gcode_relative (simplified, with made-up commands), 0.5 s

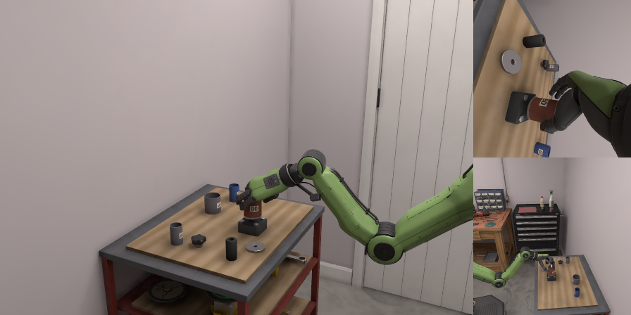R 690 -220 109, 49 -56 -67, 75 66 0, 62, tips 15 8 125, 24 85 125, 6 86 126, -10 41 62. Base. Camera 362 970 647, 29 -91 -31, -95 -30 -1

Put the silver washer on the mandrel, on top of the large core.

G91 G1 X-20.8 Y52.2 Z1.7 A19.2 B15.0 C-9.4 S64.5
M100 (ring) 0.0 -0.5 1.9
